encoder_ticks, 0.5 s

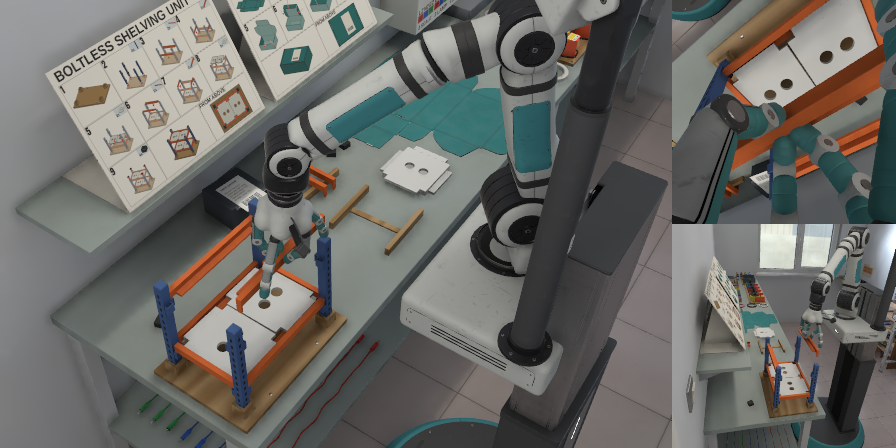R joints -40 2 124 -4 51 42, 390 261 340, 9 0 -100, 100 2 9, 8, tips 0 -12 146, 89 -29 145, 7 10 146, -7 10 146, -90 -29 145. Torso joints 824. Base. Camera -273 1051 1417, 41 -59 -70, -82 -57 1
1592,2066,3456,2001,2626,2523,8,0,-12,146,89,-29,145,7,10,146,-7,10,146,-90,-29,145,824,0,0,2048

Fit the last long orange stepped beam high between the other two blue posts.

1588,2093,3468,2003,2583,2534,11,0,15,125,89,-28,146,-2,-13,130,3,-13,130,-90,-30,145,824,0,0,2048
